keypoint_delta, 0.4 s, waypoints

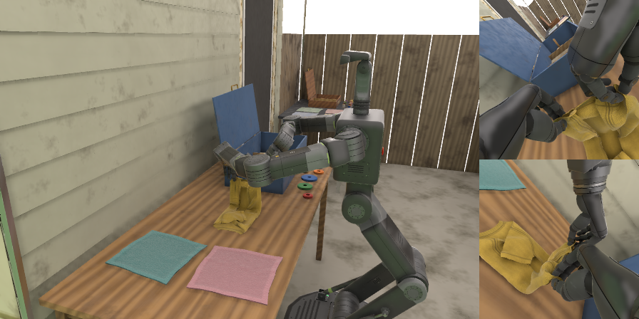R 91 633 1595, 1 100 8, -98 -1 22, 0, tips 16 42 123, 21 56 125, 4 56 125, -12 51 122, -27 53 109. L -20 632 1631, 4 98 19, -20 20 -96, 0, tips 16 -41 123, 21 -57 126, 4 -56 126, -12 -51 122, -28 -53 110. Base. Camera 1572, 0 31 95, 100 -1 0

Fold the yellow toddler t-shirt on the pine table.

R495495485500499503500499502t500506498i500495498m500498499r500501500l500501500 L493496484502500502504497511t500492497i500507498m500503499r500500500l500500500 B500500500
